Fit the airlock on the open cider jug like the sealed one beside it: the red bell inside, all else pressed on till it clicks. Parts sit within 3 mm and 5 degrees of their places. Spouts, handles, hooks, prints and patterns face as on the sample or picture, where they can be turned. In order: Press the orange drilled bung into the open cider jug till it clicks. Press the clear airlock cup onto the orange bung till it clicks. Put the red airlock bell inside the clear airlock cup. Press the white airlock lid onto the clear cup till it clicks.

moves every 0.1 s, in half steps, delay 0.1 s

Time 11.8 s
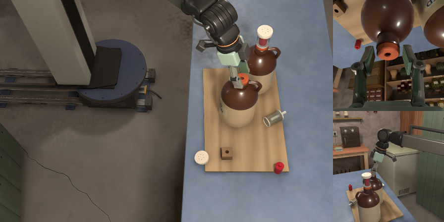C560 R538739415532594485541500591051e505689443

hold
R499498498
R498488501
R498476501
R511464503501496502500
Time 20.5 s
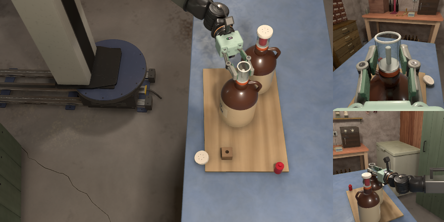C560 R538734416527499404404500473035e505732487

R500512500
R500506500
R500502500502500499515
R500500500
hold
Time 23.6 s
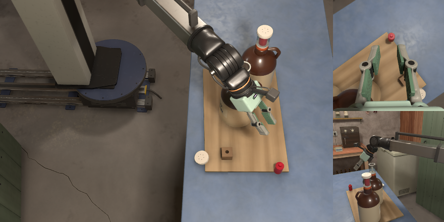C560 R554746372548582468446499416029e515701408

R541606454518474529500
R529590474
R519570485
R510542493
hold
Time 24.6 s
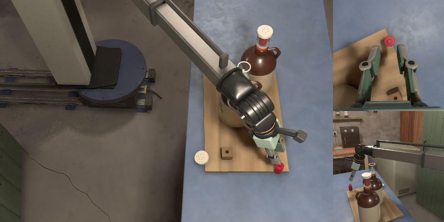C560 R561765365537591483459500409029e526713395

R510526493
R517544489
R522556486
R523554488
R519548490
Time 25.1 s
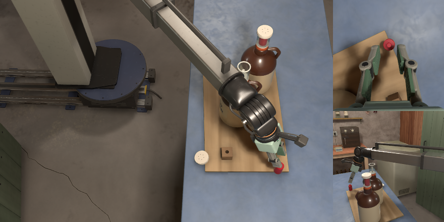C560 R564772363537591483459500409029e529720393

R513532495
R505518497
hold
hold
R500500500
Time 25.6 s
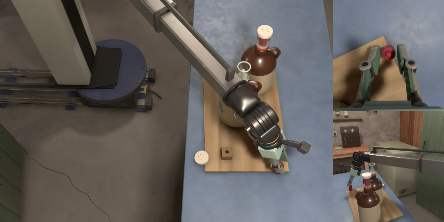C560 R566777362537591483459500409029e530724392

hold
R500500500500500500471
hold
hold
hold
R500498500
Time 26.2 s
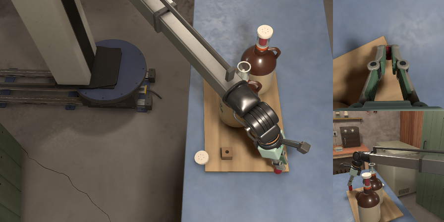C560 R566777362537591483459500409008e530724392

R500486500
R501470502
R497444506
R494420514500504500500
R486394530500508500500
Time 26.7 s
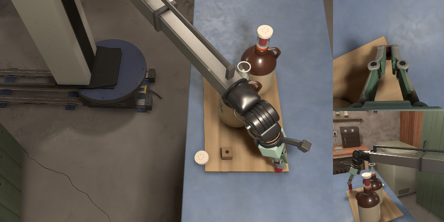C560 R566772362537591483459500409008e530718393

R478374545500512500500
R472358555500514500500
R468352560500514500500
R468350560500516500500
R467350562500516500500
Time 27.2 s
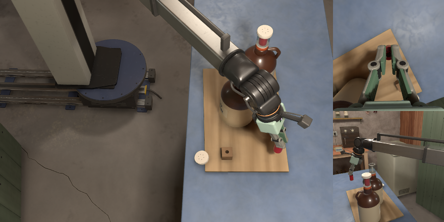C560 R561747371536591480452500412008e526694404

R465352568500516500500
R461360577501518502500
R452372590501518502500
R447384602500520500500
R439402616500522500500
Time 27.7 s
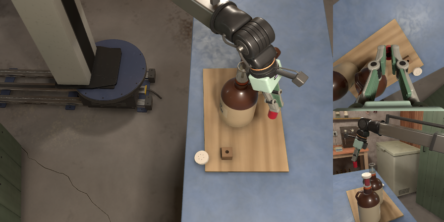C560 R554720385533591476442500419008e520671421

R436418624500522500500
R436440624500520500500
R440458615500516500500
R452482590500512500500
R468498564
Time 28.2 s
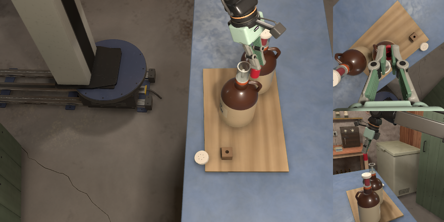C560 R542706408530591472432500427008e509661445

R481506537
hold
hold
hold
hold
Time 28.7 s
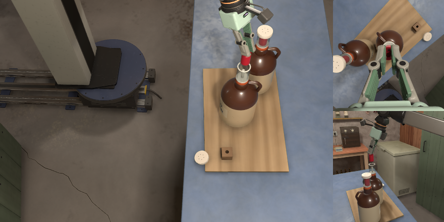C560 R539706415529591471430500429008e507661450

R500510500
R500520500
R498530501
R498536501
R498542501
R500548500
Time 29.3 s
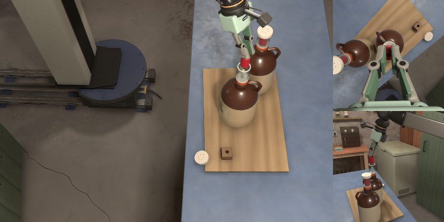C560 R539711415529591471430500429008e507666450

R500550500
R500550500
R500542500
R500532500
hold
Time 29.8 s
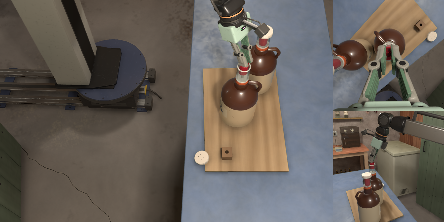C560 R539720415529591471430500429008e507674450

R500510500
hold
hold
hold
R500500500500500500514
hold
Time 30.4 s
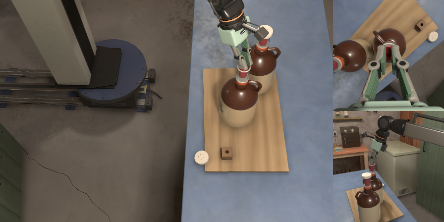C560 R539721415529591471430500429008e507675450

hold
hold
hold
R500500500
hold
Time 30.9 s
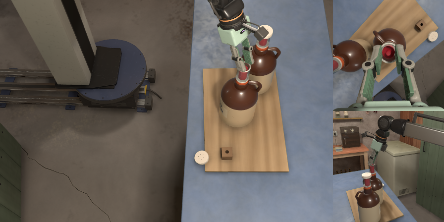C560 R539721415529591471430500429022e507675450

hold
R498492501
R496480502
R485472501502504499500
R465468502504510500500
R437476497506522499500
R408488492510534497500
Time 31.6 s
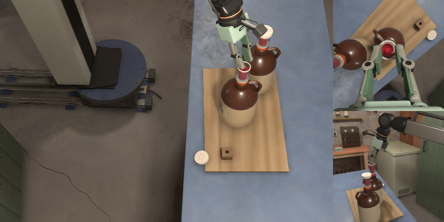C560 R536717415529592472428501431022e503671450

R394512479512546496500
R396544462514556493500
R414576443516564492540
R434604426517570489540
R448620417516572487540
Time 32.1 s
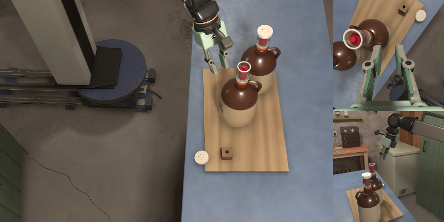C560 R518723409523593471410509458024e490677444

R455628413515572485533
R458632411512572485500
R458632411511572483500
R462632414510570484500
R466630418507564483500
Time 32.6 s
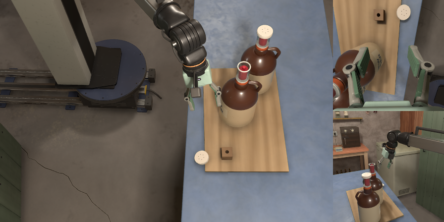C560 R509748392518594470402521506064e486699429

R475626430504552487500
R483620446502538490500
R491604462502524495500
R497580477
R500552487
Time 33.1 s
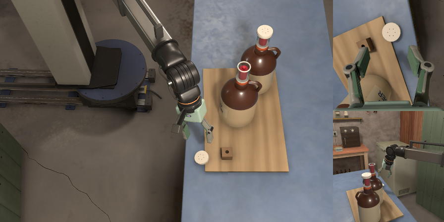C560 R505772380516593468411527535064e484718421

R501528493
R501512497
hold
hold
hold
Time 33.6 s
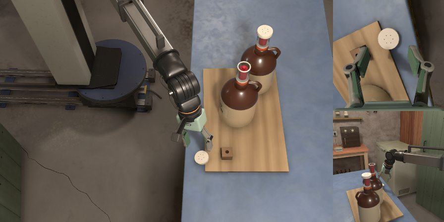C560 R505776379516593468411527536064e484722420

R503512496
R504526491
R508544485500502500500
R510556481
R510556481
R510550484
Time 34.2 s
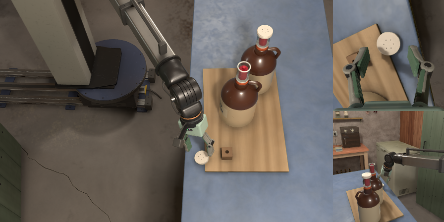C560 R506784377515593468411527537064e486728417

R505532488
hold
hold
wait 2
R500500500500500500460
R500500500500500500460
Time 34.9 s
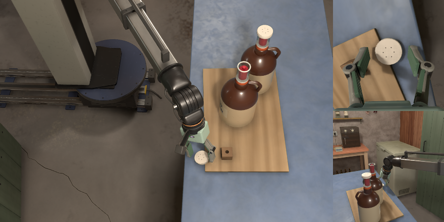C560 R507788375515593468411527537064e486732416

R500500500500500500460
R500500500500500500460
R500500500500500500490
R500500500500500500490
R500494500500500500490
R500480500
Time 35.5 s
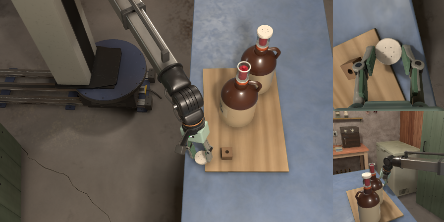C560 R507788375515593467411527537044e486732416

R502458504500498500500
R507432510499494503500
R516406521500486504500
R527382534500474509500
R533366546499466512500
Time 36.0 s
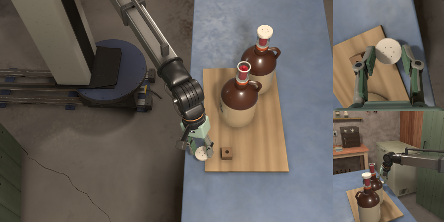C560 R508777377515593468409526533044e488720418

R539356554498460514500
R541352557497458515500
R544350558497456515500
R544350558497456515500
R544350558494456514500
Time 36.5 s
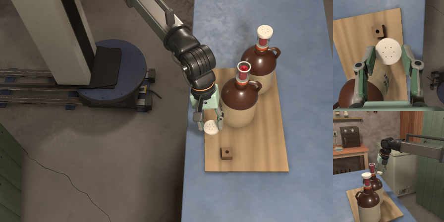C560 R516749387515594471402518507044e495695426

R547350559494456514500
R544350558493456513500
R549364564491456514500
R556390572491454514500
R564428584491456514500
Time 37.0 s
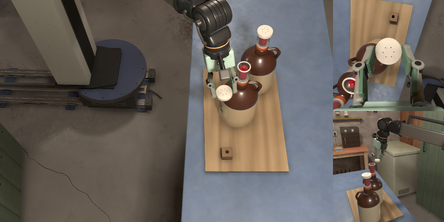C560 R525721399514595471403508478044e503671437

R570466590492460511500
R565494581493470508500
R550510566496480505500
R534514543
hold
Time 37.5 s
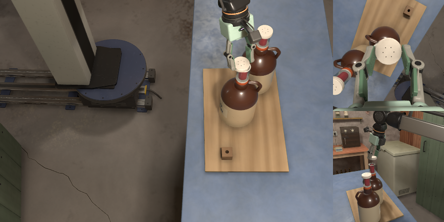C560 R537715414515594469410500456044e513668450

hold
hold
hold
R500508500
R500516500498498501500
R502526499
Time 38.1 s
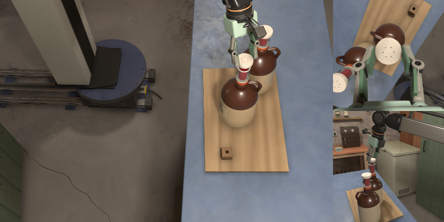C560 R538717416515594470411500455044e513670451

R503530501
R501530502
R500530500
R500530500
R500528500
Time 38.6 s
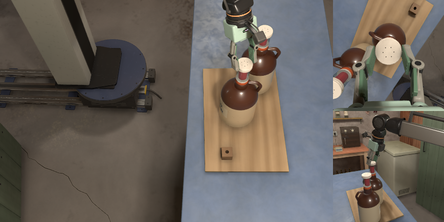C560 R538722416515594469411499454044e514675452

R500526500
R500532500
hold
hold
hold
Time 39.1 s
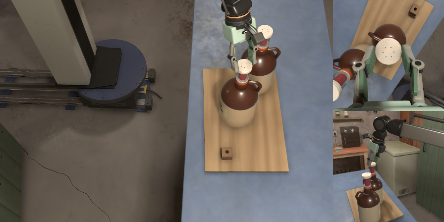C560 R538723416516593467411500454044e513675452

R502534499
R502536499
R502538499
hold
hold
R500524500
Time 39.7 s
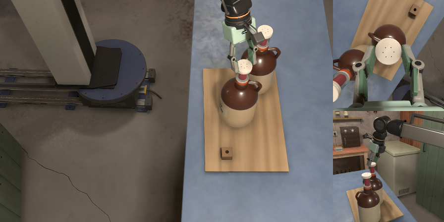C560 R538723416516593467411499454044e513676452

R500512500
R500506500
R501502502504500503515
R501500502
hold
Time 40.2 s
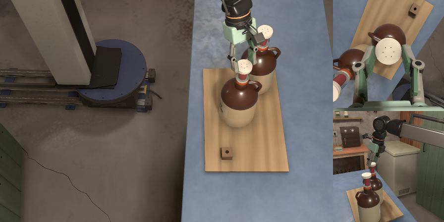C560 R538723416515594468411499454059e513675452

hold
hold
hold
R500498500
R498488501
R497474504500500500537
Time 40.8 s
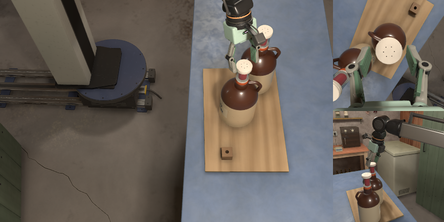C560 R538723416515594469411499454059e514674452

R497450506
R495428512
R494410514
R491404518
R492418515
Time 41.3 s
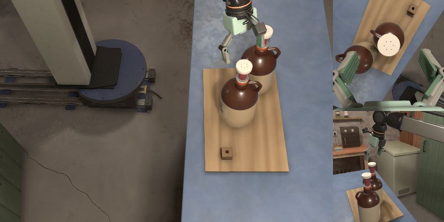C560 R537711418515594469411499454096e513663454

R495438512
R497464506
R499482503
hold
hold
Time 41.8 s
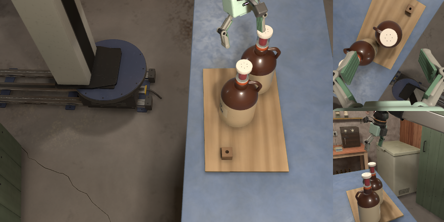C560 R537701419515594469411499454096e512656455

hold
hold
hold
hold
hold
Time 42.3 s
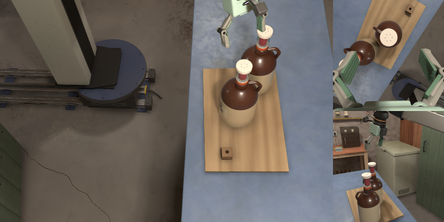C560 R537701419515594469411499454096e512656455

hold
hold
hold
hold
hold
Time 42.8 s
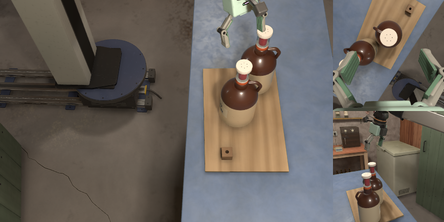C560 R537701419515594469411499454096e512656455

done
